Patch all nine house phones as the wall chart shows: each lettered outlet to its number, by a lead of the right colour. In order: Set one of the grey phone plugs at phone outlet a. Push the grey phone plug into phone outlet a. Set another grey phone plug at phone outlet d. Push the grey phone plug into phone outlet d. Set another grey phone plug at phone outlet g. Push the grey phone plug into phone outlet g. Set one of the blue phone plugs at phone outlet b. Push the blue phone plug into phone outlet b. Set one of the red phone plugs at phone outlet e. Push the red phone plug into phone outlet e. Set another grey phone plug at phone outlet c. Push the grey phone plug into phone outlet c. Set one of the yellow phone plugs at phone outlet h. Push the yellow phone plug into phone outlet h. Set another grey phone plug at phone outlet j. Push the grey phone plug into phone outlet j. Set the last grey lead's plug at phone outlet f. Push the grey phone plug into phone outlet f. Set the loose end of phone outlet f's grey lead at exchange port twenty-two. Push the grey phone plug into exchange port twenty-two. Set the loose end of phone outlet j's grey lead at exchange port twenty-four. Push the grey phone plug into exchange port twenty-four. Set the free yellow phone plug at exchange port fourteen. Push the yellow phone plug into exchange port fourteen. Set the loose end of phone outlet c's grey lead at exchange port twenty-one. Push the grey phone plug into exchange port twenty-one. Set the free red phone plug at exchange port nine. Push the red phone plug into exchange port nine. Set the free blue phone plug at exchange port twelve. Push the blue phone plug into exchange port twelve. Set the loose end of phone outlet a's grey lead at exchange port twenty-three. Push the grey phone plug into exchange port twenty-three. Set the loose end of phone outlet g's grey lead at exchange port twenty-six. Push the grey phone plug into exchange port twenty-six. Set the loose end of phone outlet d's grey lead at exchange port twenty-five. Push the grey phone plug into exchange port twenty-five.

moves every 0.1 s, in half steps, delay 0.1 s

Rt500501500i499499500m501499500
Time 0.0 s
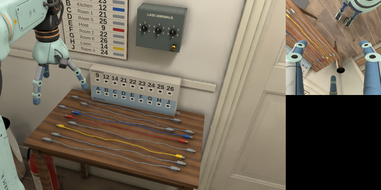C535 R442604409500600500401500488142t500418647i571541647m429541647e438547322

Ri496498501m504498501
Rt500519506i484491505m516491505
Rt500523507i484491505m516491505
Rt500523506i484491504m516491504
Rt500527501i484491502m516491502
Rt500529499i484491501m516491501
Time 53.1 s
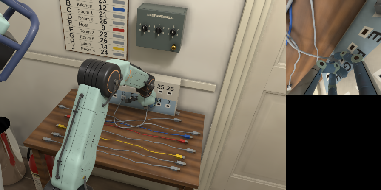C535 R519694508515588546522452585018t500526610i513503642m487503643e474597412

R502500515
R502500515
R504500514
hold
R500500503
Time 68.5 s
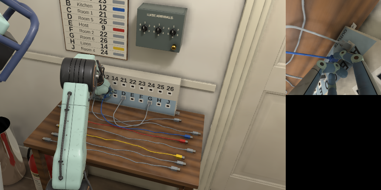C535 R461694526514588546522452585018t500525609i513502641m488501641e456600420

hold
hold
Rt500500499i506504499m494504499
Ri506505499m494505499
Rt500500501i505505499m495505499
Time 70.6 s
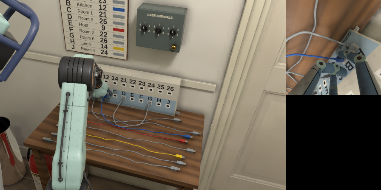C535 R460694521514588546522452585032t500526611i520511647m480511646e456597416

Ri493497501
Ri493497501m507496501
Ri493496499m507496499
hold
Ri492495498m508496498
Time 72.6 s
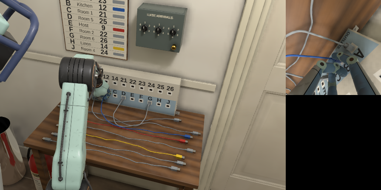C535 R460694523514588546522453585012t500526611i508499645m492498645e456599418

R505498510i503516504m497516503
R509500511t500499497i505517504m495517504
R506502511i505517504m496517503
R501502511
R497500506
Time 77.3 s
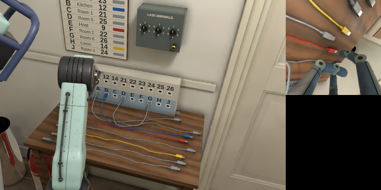C535 R423696497456589510413455520034t500526611i522512646m479512647e456597415

hold
R500526500
R497550500
R497552500
R499540499
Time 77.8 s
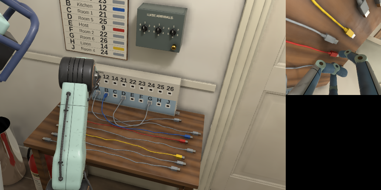C535 R423703497456589510413455520034t500526611i522512646m479512647e456599418

R501524499
hold
hold
Rm499500499
Ri493497501m507495500
Ri487493494m514492494
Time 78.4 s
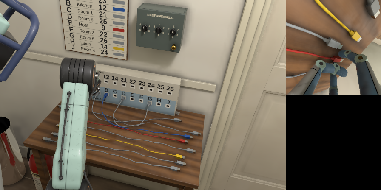C535 R423707497456589510413455520032t500526611i520512647m480512647e456601420

Ri486492493m514492493
Ri487492492m513492492
Ri486494492m514494492
Ri486496492m515496492
Rm515498492
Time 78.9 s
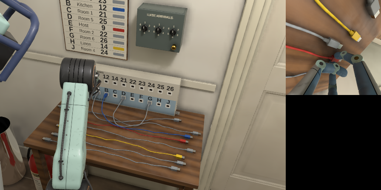C535 R423707497456589510413455520019t500525611i513504643m487503643e456601420

Ri486498493
Ri486499493
Rt500500497
hold
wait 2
R504476498500504500500
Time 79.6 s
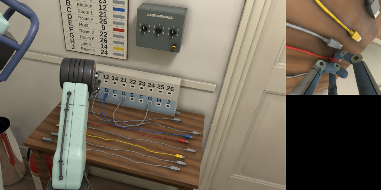C535 R423707497456589510413455520018t500525608i513503642m488503642e456601420

R511448499500512500500
R524428497501524501500
R537426498501534501500
R555438501500542500500
R571454505500548500500
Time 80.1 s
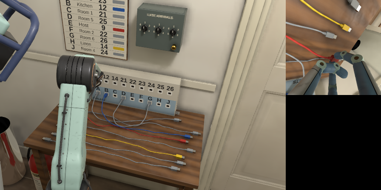C535 R429692496458589520420454538018t500525608i513503642m488503642e457594410

R577476504500548500500
R578490506500548500500
R575496506500548500500
R571496508501548499500
R570498506500548497500
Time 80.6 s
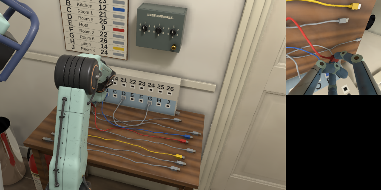C535 R450687498471588537445453569018t500525608i513503642m488503642e460589400

R570498509499550499500
R570498509500548500500
R570498509501548499500
R573498512501550499500
R573498515501548499500
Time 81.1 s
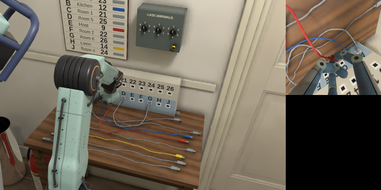C535 R471686501490588546482453586018t500525608i513503642m488503642e461588398

R580502518500548497500
R582506523500546497500
R571516532501540499500
R553528540501532499500
R533536541499518499500
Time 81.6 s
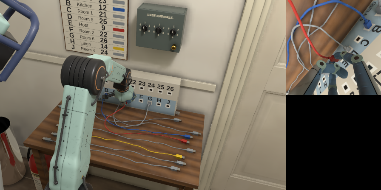C535 R493689508511588546520453586018t500525608i513503642m488503642e465592406

R517534534500508500500
R507520519501502499500
hold
R500500500
hold
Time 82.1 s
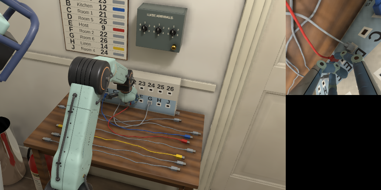C535 R495694513513588545523453585018t500525608i513503642m488503642e466596412

hold
R500500506
R502498513501498499500
R504500514
R504500514
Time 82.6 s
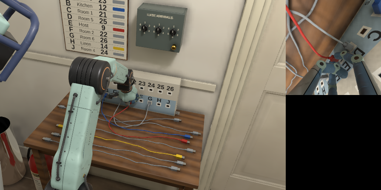C535 R496694515513588546521452585018t500525608i513503642m488503642e467596413

R504500514
R504500514
hold
R501502501
R500500500
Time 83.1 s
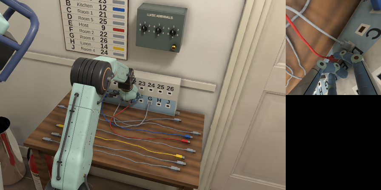C535 R496694517513588546521452585018t500525608i513502641m488501641e467598414

hold
hold
Rt500500499i506504499m494504499
hold
Rt500499500i506505499m494505499
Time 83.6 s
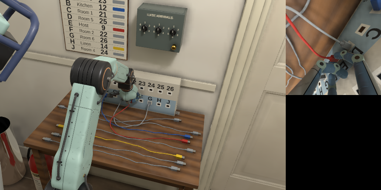C535 R496694517513588546521452585021t500526608i515503641m486503640e467598414

Rt500500501i507505499m493505499
Rt500500502i506506503m494506503
Rt500500502i500503503m499504503
Rt500500502i496501502m503501502
Rt500500502i496500502m504500502
